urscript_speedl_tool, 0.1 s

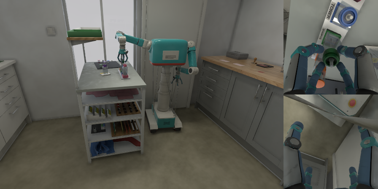R 521 776 2093, 0 100 -1, 8 1 100, 126, tips 0 -73 123, 72 0 123, 0 72 123, -72 0 123. L -191 370 1629, 0 100 0, -13 0 -99, 39, tips 0 26 123, 27 0 123, 0 -26 123, -27 0 123. Base. Camera 1356, 1 42 91, 100 -2 0

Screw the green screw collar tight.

speedl(in_tool([0.000, 0.000, 0.000, 0.00, 0.00, 0.00]), a=5) # right
rq_move(0) # right
set_thumb([0.000, 0.000, 0.000]) # right
set_index([0.000, 0.000, 0.000]) # right
set_middle([0.000, 0.000, 0.000]) # right
set_ring([0.000, 0.000, 0.000]) # right
speedl(in_tool([0.000, 0.000, 0.000, 0.01, -0.01, -2.19]), a=5) # left
rq_move(173) # left
set_thumb([0.000, 0.000, 0.000]) # left
set_index([0.000, 0.000, 0.000]) # left
set_middle([0.000, 0.000, 0.000]) # left
set_ring([0.000, 0.000, 0.000]) # left
set_base([0.000, 0.000, 0.00])
